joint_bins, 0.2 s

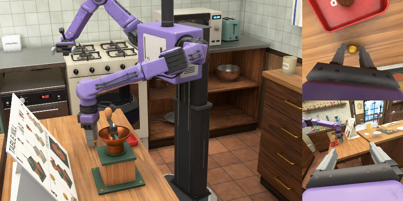R joints 151 27 -38 105 113 -118 74, 467 -368 242, 48 87 -7, 88 -48 1, 94. L joints 100 38 63 79 78 85 153, 585 239 21, -1 0 -100, 63 77 0, 42. Torso joints 766. Base. Camera 1027 1376 650, -50 -79 -36, -84 54 -2

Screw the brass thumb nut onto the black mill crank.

128 128 128 128 128 128 128 255 128 128 128 128 128 128 128 114 128 128 128 128
